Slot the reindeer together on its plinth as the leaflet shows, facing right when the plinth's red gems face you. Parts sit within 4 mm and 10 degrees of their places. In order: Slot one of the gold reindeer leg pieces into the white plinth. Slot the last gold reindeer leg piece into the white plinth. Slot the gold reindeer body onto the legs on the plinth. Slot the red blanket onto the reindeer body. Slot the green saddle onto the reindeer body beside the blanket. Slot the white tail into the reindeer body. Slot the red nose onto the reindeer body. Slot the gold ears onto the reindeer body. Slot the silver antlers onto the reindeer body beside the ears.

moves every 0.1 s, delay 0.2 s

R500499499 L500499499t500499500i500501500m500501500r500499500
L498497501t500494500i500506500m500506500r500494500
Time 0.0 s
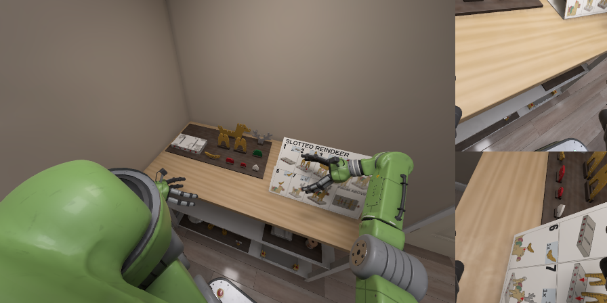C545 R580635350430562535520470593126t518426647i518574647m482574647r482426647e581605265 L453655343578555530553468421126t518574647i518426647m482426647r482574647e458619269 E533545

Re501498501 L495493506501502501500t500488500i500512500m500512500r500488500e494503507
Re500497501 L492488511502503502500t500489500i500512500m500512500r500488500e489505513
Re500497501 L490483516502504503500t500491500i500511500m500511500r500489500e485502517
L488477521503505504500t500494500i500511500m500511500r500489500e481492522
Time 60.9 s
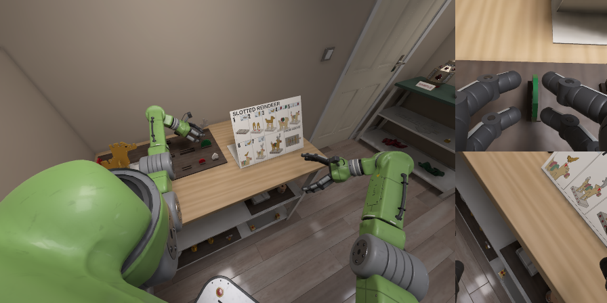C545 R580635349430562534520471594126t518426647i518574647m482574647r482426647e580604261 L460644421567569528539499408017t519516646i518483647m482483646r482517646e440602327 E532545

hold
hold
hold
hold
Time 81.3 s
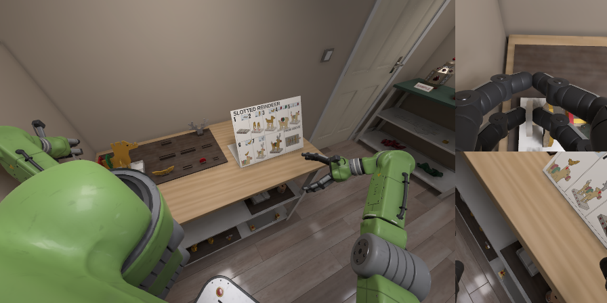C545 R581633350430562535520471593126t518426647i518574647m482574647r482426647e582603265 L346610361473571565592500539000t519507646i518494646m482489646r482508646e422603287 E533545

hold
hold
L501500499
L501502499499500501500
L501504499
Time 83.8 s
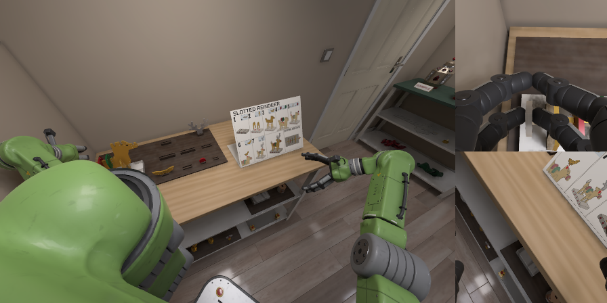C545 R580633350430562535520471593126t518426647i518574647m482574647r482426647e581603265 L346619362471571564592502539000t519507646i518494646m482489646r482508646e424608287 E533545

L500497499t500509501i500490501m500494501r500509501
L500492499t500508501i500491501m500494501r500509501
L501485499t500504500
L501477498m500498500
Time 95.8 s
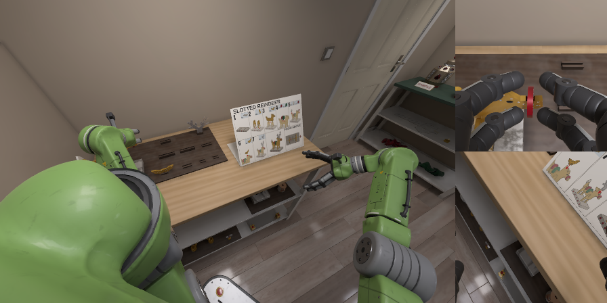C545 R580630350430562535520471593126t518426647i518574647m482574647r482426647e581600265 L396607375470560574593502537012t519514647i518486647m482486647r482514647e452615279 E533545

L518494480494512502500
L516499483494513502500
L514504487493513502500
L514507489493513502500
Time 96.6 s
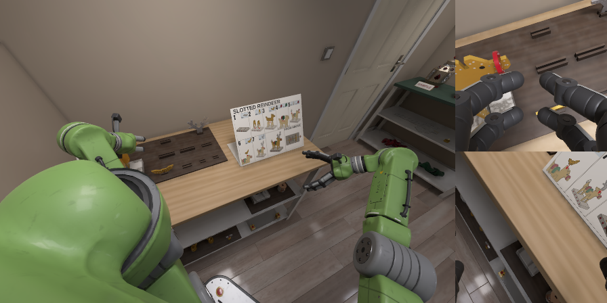C545 R580630350430562535520471593126t518426647i518574647m482574647r482426647e581600265 L409605363489570570599511504013t519514647i518486647m482485647r482514647e453613276 E533545

L510515497493514503500
L509516499493515503500
L508518500492516503500
L507520501492517503500
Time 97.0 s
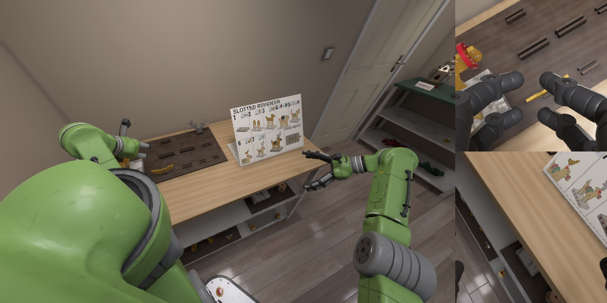C545 R580630350430562535520470593126t518426647i518574647m482574647r482426647e581600265 L414611361500577564597515482013t519514647i518486647m482485647r482514647e452613277 E533545

L506521503492517503500
L504521504492517503500
L504521506492517503500
L503521507492516503500
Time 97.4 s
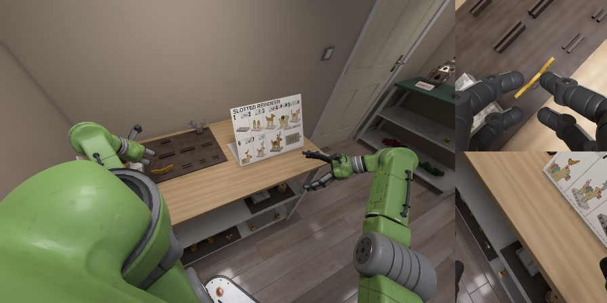C545 R580630350430562535520470593126t518426647i518574647m482574647r482426647e581600265 L417620361511584553589516457013t519514647i518486647m482485647r482514647e450612280 E533545

L502521508492516503500
L501520508492516503500
L500520508492516503500
L500519509492517503500
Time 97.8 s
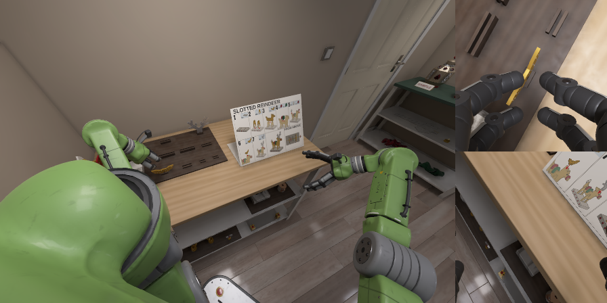C545 R580630350430562535520470593126t518426647i518574647m482574647r482426647e581600265 L419629364518591538575513435013t519514647i518486647m482485647r482514647e447610286 E533545

L499518509492517504500
L499517509493516504500
L499516509493514503500
L499515509494512502500e496494517
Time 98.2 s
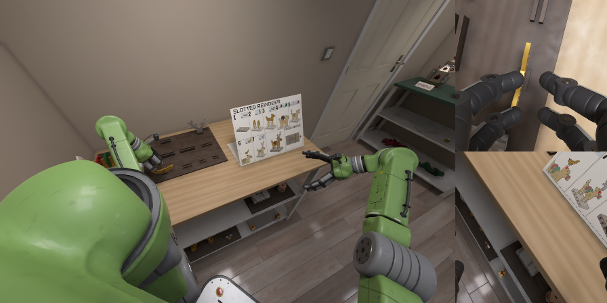C545 R580630350430562535520470593126t518426647i518574647m482574647r482426647e581600265 L419638368522595521555506417013t519514647i518486647m482485647r482514647e443608295 E533545

L498513507497507502500e498496512
L499510505499503501500e499500507
L500506502500501501500
hold
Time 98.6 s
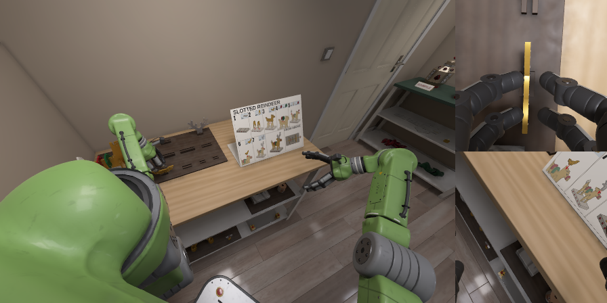C545 R580631350430562535520470593126t518426647i518574647m482574647r482426647e581601264 L418646372521597509540500408013t519514647i518486647m482485647r482514647e441607301 E533545

hold
hold
L500504499t500503500i500497500m500498500r500503500
L500510500
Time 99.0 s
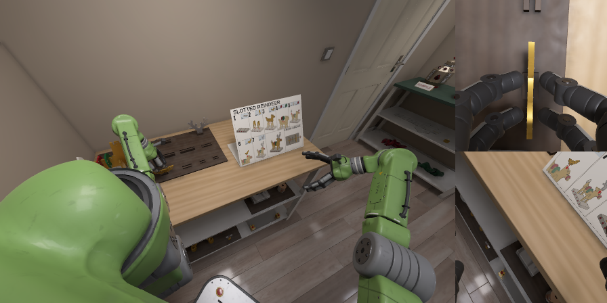C545 R580631350430562535520470593126t518426647i518574647m482574647r482426647e581601264 L418648373520598509539500408013t519514647i518486647m482485647r482514647e441607302 E533545

L501514500t500502500m500498500
L502515500
L502513499
L502509499
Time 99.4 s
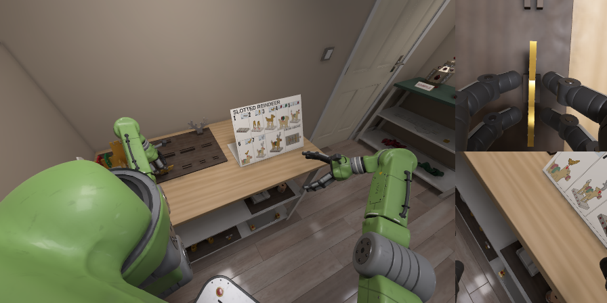C545 R580631350430562535520471593126t518426647i518574647m482574647r482426647e581601265 L418652373521597509539500408018t519517647i518483647m482484647r482517647e441610302 E533545

L501504499
hold
hold
hold
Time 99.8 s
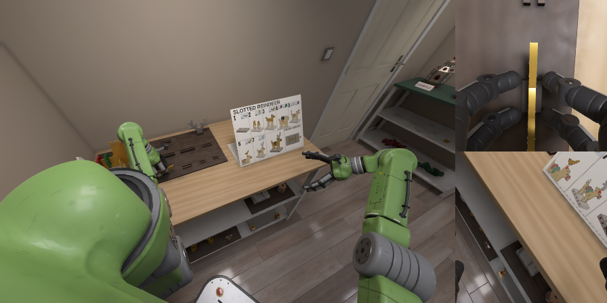C545 R580631350430562535520471593126t518426647i518574647m482574647r482426647e581601264 L419657374520598509539500408018t519517647i518483647m482483647r482517647e442613302 E533545

Lt500495500i500505500m500505500r500495500
hold
Lt500495500i500505500m500505500r500495500
Lt500495500i500505500m500505500r500494500
Lt500495500i500505500m500505500r500494500
Lt500495500i500505500m500505500r500494500
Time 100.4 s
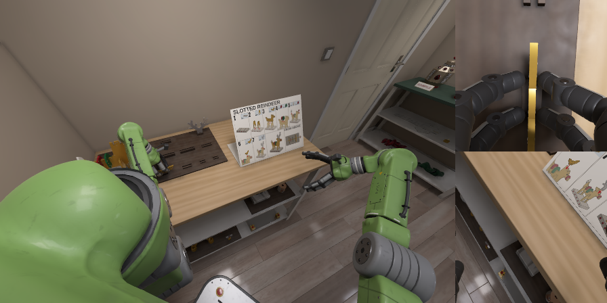C545 R580631350430562535520471593126t518426647i518574647m482574647r482426647e581601265 L419657374520598509539500408009t519512647i518487647m482488647r482513647e442613302 E533545

Lt500499499i500502499m500502499r500498499
Lt500493496i500511494m500511494r500489494
Lt500487493i500520489m500520489r500480489
Lt500483491i500524487m500524487r500475486
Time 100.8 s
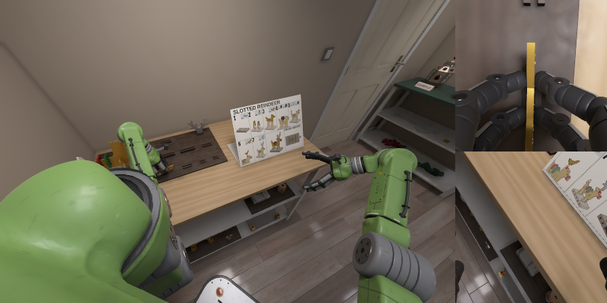C545 R580631350430562535520471593126t518426647i518574647m482574647r482426647e581601265 L419656374520598509539500408003t519509647i518490648m482490648r482509648e442613302 E533545

L500498499r500476487
L500497499
L500494499
L500488499
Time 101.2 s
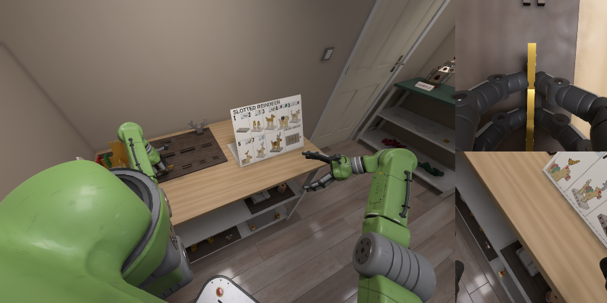C545 R580631350430562535520471593126t518426647i518574647m482574647r482426647e581601265 L419657374520598509539500408000t519508646i518492646m482492646r482508646e442613302 E533545

L501482500501498500500
L502477502500493500500
L502472504500488500500
L501465507500485500500
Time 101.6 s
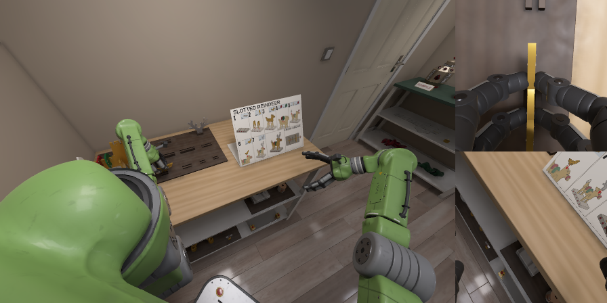C545 R580631350430562535520471593126t518426647i518574647m482574647r482426647e581601264 L419652374520597510540501408000t519508646i518492646m482492646r482508646e442610302 E533545

L499462508500483500500
L497461508500482500500
L494462507500481500500e497479508
L492463507500481500500
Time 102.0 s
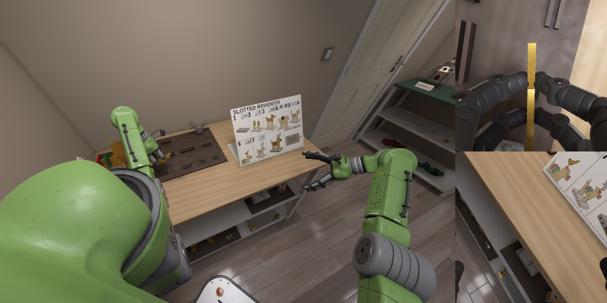C545 R580631350430562535520471593126t518426647i518574647m482574647r482426647e581601265 L419639377518598513558500419000t519508646i518492646m482492646r482508646e442601304 E533545

L491464507501481500500
L489466505501481500500
L488468504500481500500e494482508
Re501500501 L487470503500481500500e494484509
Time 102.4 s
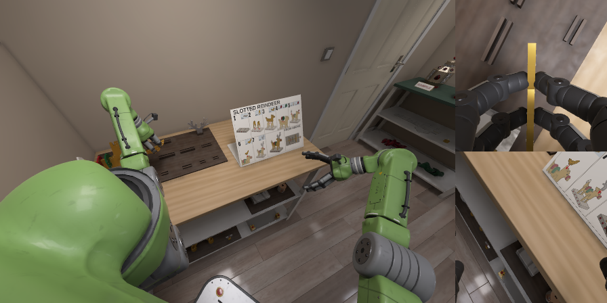C545 R580631350430562535520471593126t518426647i518574647m482574647r482426647e581601264 L416623381513597518579500438000t519508646i518492646m482492646r482508646e440591306 E533545

Re501501501 L485472502501481500500e494485507
L483474501501481500500e493487507
L482477499500482500500
L482479497500482501500
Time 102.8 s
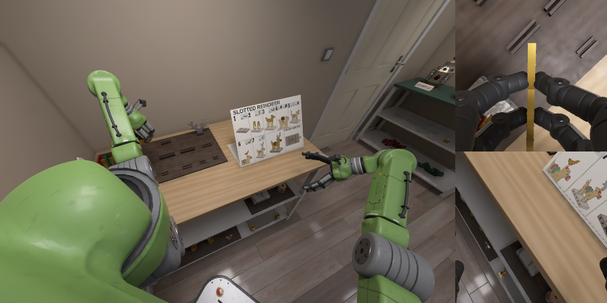C545 R580632350430562535520470593126t518426647i518574647m482574647r482426647e581602264 L410611383508597521593500463000t519508646i518492646m482492646r482508646e438584309 E533545

L481482496500482501500e493492505
L481484495501482500500e492495505
L480487493501482500500
L479490491500483501500
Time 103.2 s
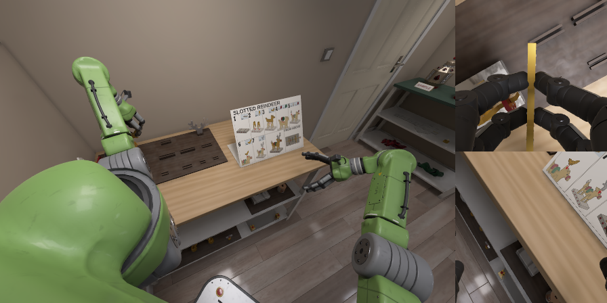C545 R580632350430562535520470593126t518426647i518574647m482574647r482426647e581602264 L401602383502597522600500490000t519508646i518492646m482492646r482508646e435579311 E533545

L478493489500483500500
L476496487500483500500
L476500485500484500500
L477504484500486501500
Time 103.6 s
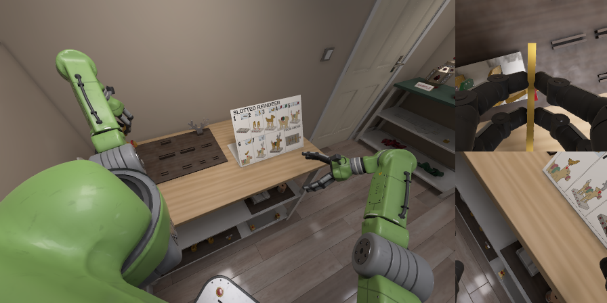C545 R580632350430562535520471593126t518426647i518574647m482574647r482426647e581602264 L392598380496597522599500516000t519508646i518492646m482492646r482508646e431576310 E533545

L481506485500489501500
L485506489500494500500
L491503493500497500500
hold
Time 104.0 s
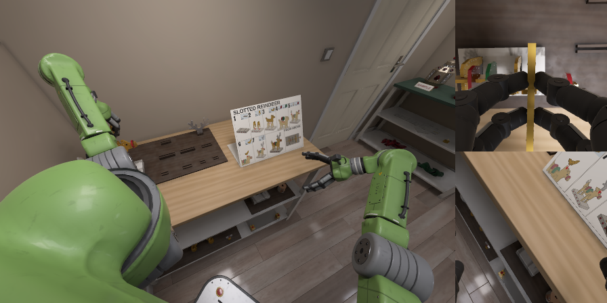C545 R580632350430562535520471593126t518426647i518574647m482574647r482426647e582602264 L382600375491597521593500537000t519508646i518492646m482492646r482508646e428576308 E533545

hold
hold
hold
L500500499
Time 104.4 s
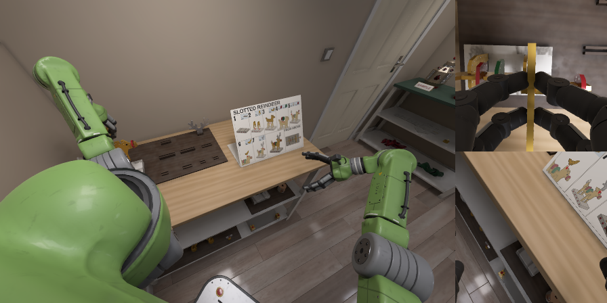C545 R580632350430562535520471593126t518426647i518574647m482574647r482426647e582602265 L379601373491597521592500539000t519508646i518492646m482492646r482508646e427577308 E533545

L500501499
L500503499499501500500
L500504499
L500504499499500501500
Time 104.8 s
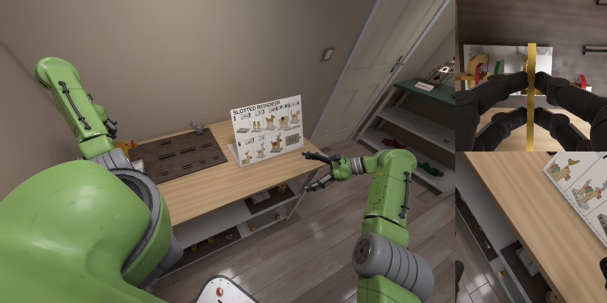C545 R580632350430562535520471593126t518426647i518574647m482574647r482426647e582602265 L379601373491597520592500539000t519508646i518492646m482492646r482508646e427577308 E533545

L501504498e500506502
L501504498e499507501
Re501500501 L500504498e499507502
L500504498
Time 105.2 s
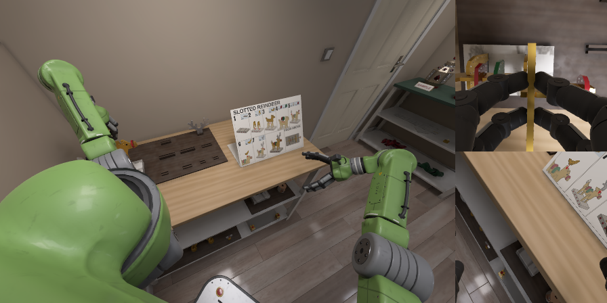C545 R580631350430562535520471593126t518426647i518574647m482574647r482426647e582602264 L379603373490598519592502538000t519508646i518492646m482492646r482508646e428579308 E533545

L500505498
L500504499
L500504499
L501505498
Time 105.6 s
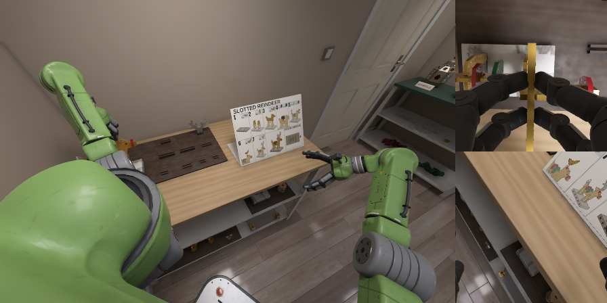C545 R580630350430562535520471593126t518426647i518574647m482574647r482426647e582601265 L379605373490598519592502539000t519508646i518492646m482492646r482508646e427580308 E533545

L501505498
L500504498
L500504498
L500505498
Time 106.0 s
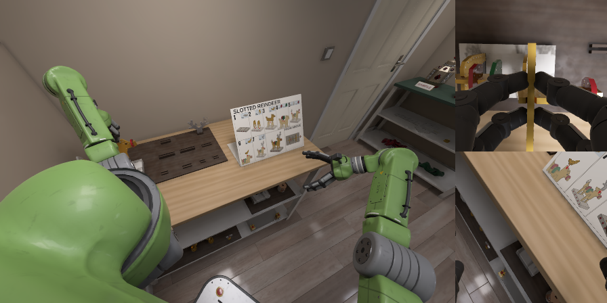C545 R580630350430562535520471593126t518426647i518574647m482574647r482426647e582601265 L379607373490598519592502539000t519508646i518492646m482492646r482508646e428582308 E533545

L501505499
L501504499
hold
L500501498
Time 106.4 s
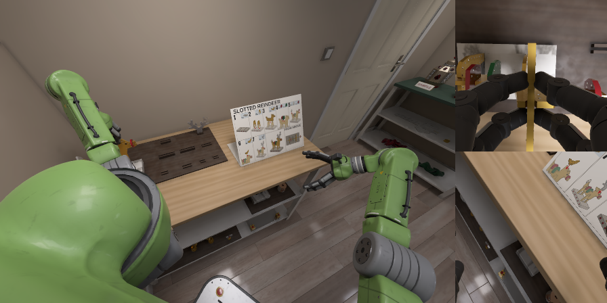C545 R580630350430562535520471593126t518426647i518574647m482574647r482426647e582601265 L379610373490598519592502539000t519508646i518492646m482492646r482508646e428584308 E533545

hold
hold
L500500499t500492496i500512495m500512495r500487494
L500499498t500499500i500501500m500501500r500499500
L500499498t500501500i500499500m500499500r500501500
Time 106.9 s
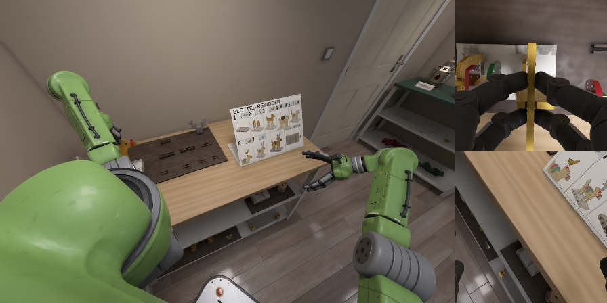C545 R580630350430562535520471593126t518426647i518574647m482574647r482426647e581601265 L379610374490598519592502539000t519508646i518492646m482492646r482508646e428584308 E533545

L501497498t500501500i500499500m500499500r500501500
L502492496t500502499i500498499m500498499r500502499
L503486492t500502499i500498499m500498499r500502499
L505480488t500506500i500494500m500494500r500506500
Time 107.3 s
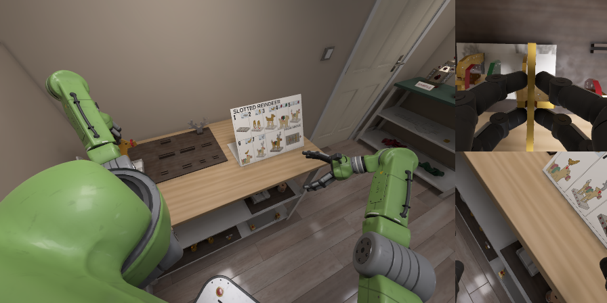C545 R580630350430562535520471593126t518426647i518574647m482574647r482426647e582601265 L379609373490598519592502539005t519510646i518489646m482490647r482510647e428584308 E533545

L507476487500501500500
L505476492501503499500e500486497
L502479498503506499500e496489500
L500483504504509499500t500501500r500501500e494492503
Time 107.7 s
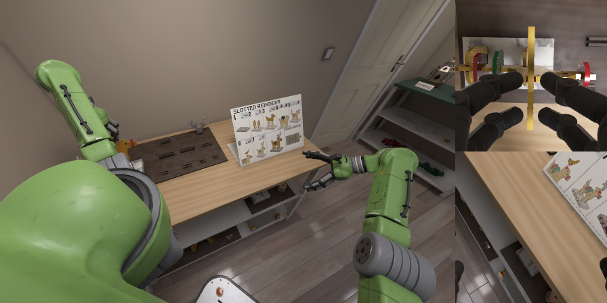C545 R580630350430562535520471593126t518426647i518574647m482574647r482426647e582601265 L381601369490598519593502538015t519516646i518484646m482485646r482515646e429579305 E533545

L499485508505511499500
L498488509506512499500
L498490510507513499500
L499491510507514499500
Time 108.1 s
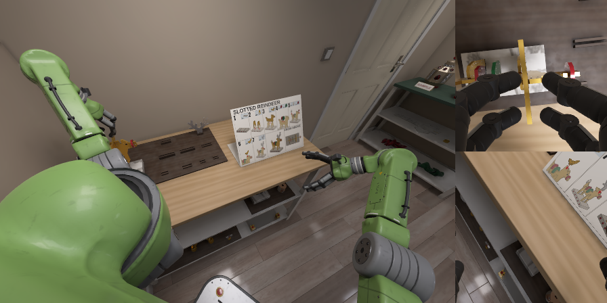C545 R580631350430562535520471593126t518426647i518574647m482574647r482426647e582601265 L381595372495596526597498524017t519517646i518483646m482484646r482517647e427576306 E533545

L499493509507514499500
L498495508507513499500
L498497508507512498500
L499499508507512498500
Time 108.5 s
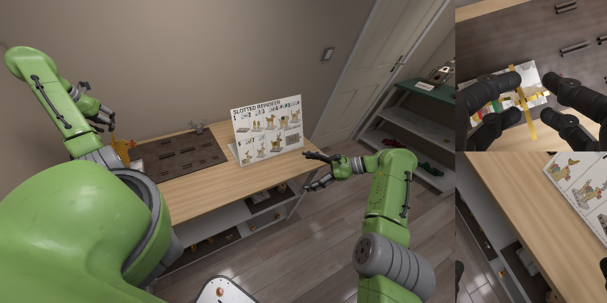C545 R580631350430562535520471593126t518426647i518574647m482574647r482426647e582601265 L381592377503593536600495504017t519517646i518483646m482484646r482517647e423575307 E533545

L498499507507512499500
Re500499501 L498499506507512499500e489508503
L499500506508512498500e490507503
Re500498501 L498501506508512498500e490506502
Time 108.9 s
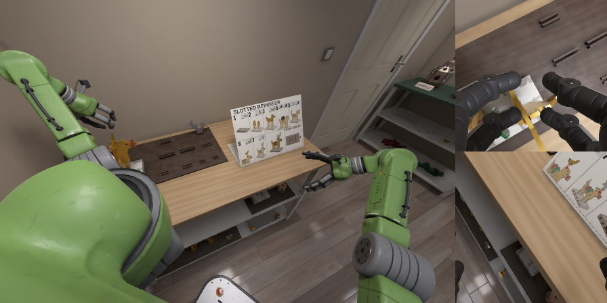C545 R580631350430562535520471593126t518426647i518574647m482574647r482426647e582601264 L380591382513589543599493485017t519517646i518483646m482484646r482517647e419575308 E533545

L498502507508512499500
L498503507508513499500
L497504507509514498500
L497505509510515498500
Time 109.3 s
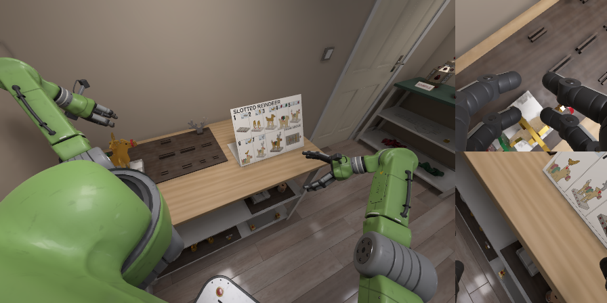C545 R581631350430562535520470593126t518426647i518574647m482574647r482426647e582600265 L380592385523584550594494466017t519517646i518483646m482484646r482517647e415578309 E533545

L496507510510515498500
L495508511510513498500
L495508511509511499500
L497508511506508499500
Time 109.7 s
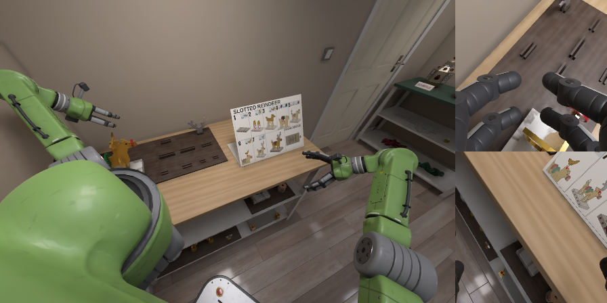C545 R581631350430562535520471593126t518426647i518574647m482574647r482426647e582600264 L378594390538575554584497446017t519517646i518483646m482484646r482517647e409579310 E533545

L498507509503504500500
L499503504
L500500500501500500500
hold
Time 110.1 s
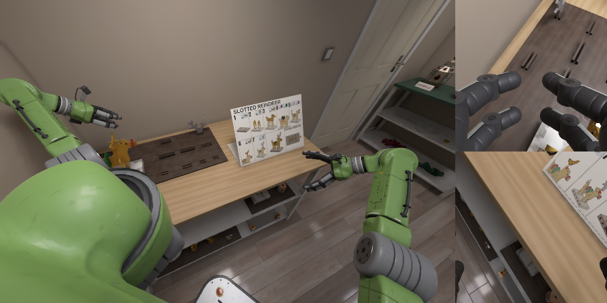C545 R581631350430562535520471593126t518426647i518574647m482574647r482426647e582600264 L377598395544571555578500437017t519517646i518483646m482484646r482517647e405579313 E533545

hold
B500500499
B500503492
B501509479
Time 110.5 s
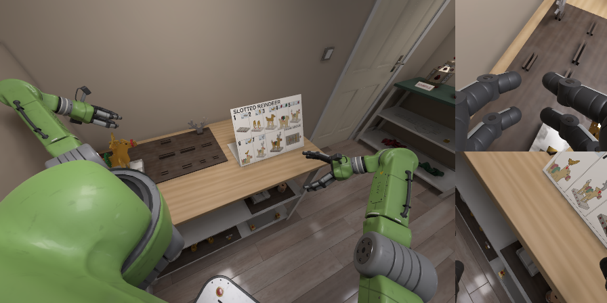C545 R581631350430562535520470593126t518426647i518574647m482574647r482426647e582600264 L377598395544571555578500437017t519517646i518483646m482484646r482517647e405579313 E533545

B501515464
B501521451
B502525440
B502528432
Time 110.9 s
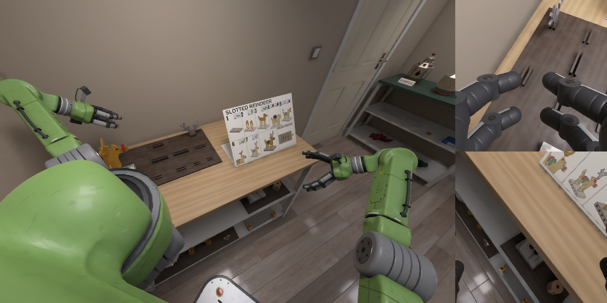C545 R580631351430562535520471593126t518426647i518574647m482574647r482426647e581600266 L377598396544570556578501438017t519517646i518483646m482484646r482517647e404579312 E533545

B502530428
B503530427
B503529430
B502526436
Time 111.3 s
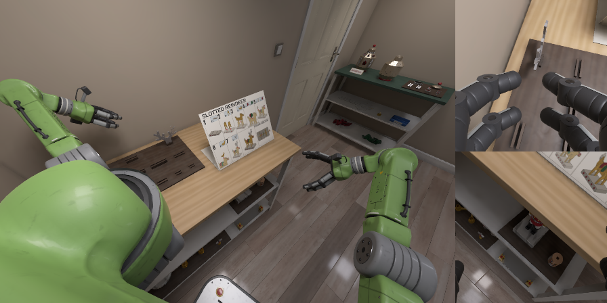C545 R581631350430562535520471593126t518426647i518574647m482574647r482426647e582600266 L377598395544571555578500437017t519517646i518483646m482484646r482517647e404579310 E533545

B502522445
B502517457
B501512471
B500506485
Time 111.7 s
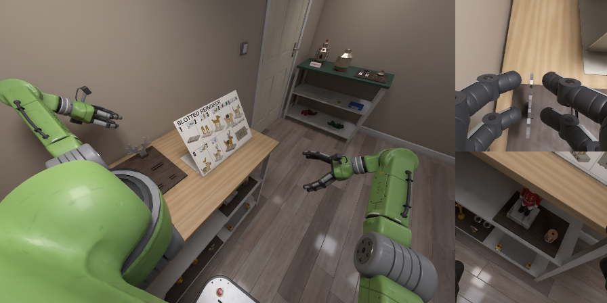C545 R581631350430562535520471593126t518426647i518574647m482574647r482426647e582600265 L377598395544571555578500437017t519517646i518483646m482484646r482517647e405579311 E533545

hold
hold
hold
hold
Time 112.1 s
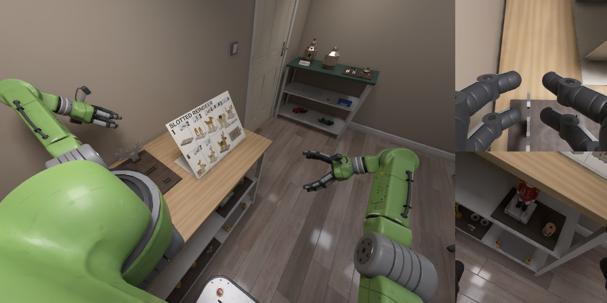C545 R581631350430562535520470593126t518426647i518574647m482574647r482426647e582600264 L377598395544571555578500437017t519517646i518483646m482484646r482517647e405579313 E533545

hold
L499507499
L499515498
L499524496
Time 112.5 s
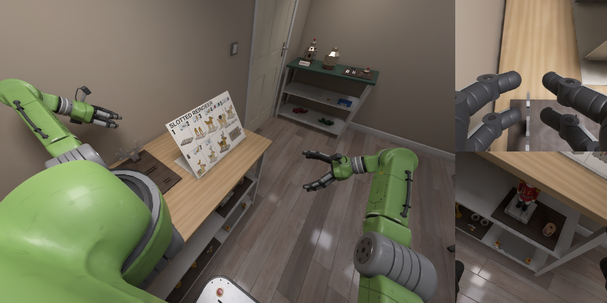C545 R581631350430562535520471593126t518426647i518574647m482574647r482426647e582600264 L377598395544571556578500438017t519517646i518483646m482484646r482517647e405579313 E533545

L498530496
L497534497
L497536498500499500500
L498536497
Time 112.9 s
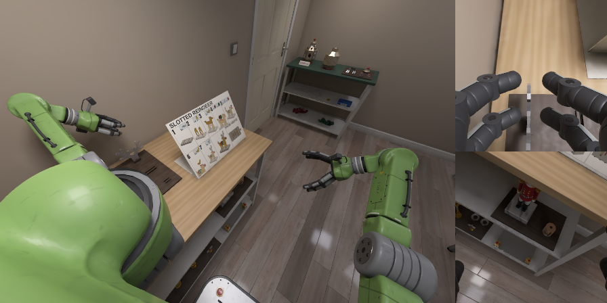C545 R581631350430562535520470593126t518426647i518574647m482574647r482426647e582600265 L376610395544571555578500437017t519517646i518483646m482484646r482517647e405585312 E533545

L499536497
L500535500
L503534503
L505534505
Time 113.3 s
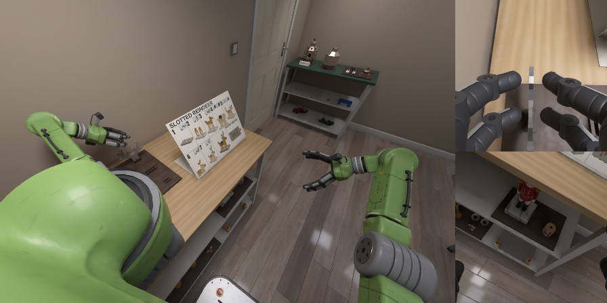C545 R581631350430562535520471593126t518426647i518574647m482574647r482426647e582600264 L375626394544571556578500438017t519517646i518483646m482484646r482517647e406594311 E533545

L506534505
L506530505
L505524504
L504517502
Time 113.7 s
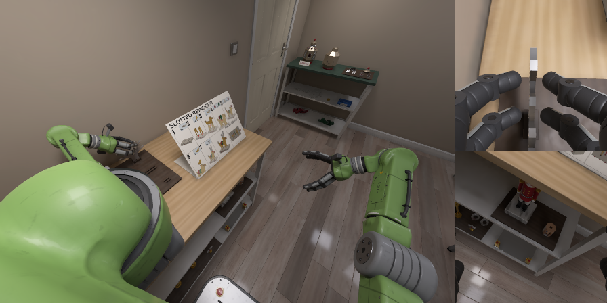C545 R581631350430562535520471593126t518426647i518574647m482574647r482426647e582600264 L377641397544571555578500438017t519517646i518483646m482484646r482517647e407600312 E533545

L503511501
L501505500
hold
hold
